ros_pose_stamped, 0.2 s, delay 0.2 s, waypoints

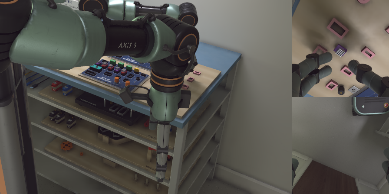R 328 -369 1069, 0 0 -100, 0 100 0, 126, tips 0 -75 146, 12 74 147, -12 74 147. L 451 344 846, 3 15 -99, -99 -10 -5, 24, tips 0 21 145, 12 -20 146, -12 -21 146. Base. Camera 266 -969 1584, 4 83 -55, 100 0 6
right_pose: {position: {x: 0.3280, y: -0.3693, z: 1.0687}, orientation: {x: 0.000, y: -1.000, z: -0.001, w: 0.001}}
right_gripper: {position: 0.1261}
right_thumb: {thumb_x: 0.0000, thumb_y: -0.0749, thumb_z: 0.1456}
right_index: {index_x: 0.0115, index_y: 0.0736, index_z: 0.1467}
right_middle: {middle_x: -0.0115, middle_y: 0.0736, middle_z: 0.1467}
left_pose: {position: {x: 0.4514, y: 0.3442, z: 0.8457}, orientation: {x: -0.739, y: 0.669, z: 0.039, w: 0.068}}
left_gripper: {position: 0.0241}
left_thumb: {thumb_x: 0.0000, thumb_y: 0.0207, thumb_z: 0.1447}
left_index: {index_x: 0.0115, index_y: -0.0204, index_z: 0.1461}
left_middle: {middle_x: -0.0115, middle_y: -0.0207, middle_z: 0.1461}
base: {forward: 0.0000, left: 0.0000, turn_left: 0.000}

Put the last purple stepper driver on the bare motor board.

right_pose: {position: {x: 0.3285, y: -0.3690, z: 1.0686}, orientation: {x: 0.000, y: -1.000, z: 0.000, w: 0.001}}
left_pose: {position: {x: 0.4544, y: 0.3445, z: 0.8360}, orientation: {x: -0.655, y: 0.752, z: 0.029, w: 0.072}}
left_gripper: {position: 0.0220}
left_thumb: {thumb_x: 0.0000, thumb_y: 0.0217, thumb_z: 0.1452}
left_index: {index_x: 0.0115, index_y: -0.0200, index_z: 0.1466}
left_middle: {middle_x: -0.0115, middle_y: -0.0196, middle_z: 0.1461}
base: {forward: -0.0003, left: 0.0001, turn_left: 0.000}
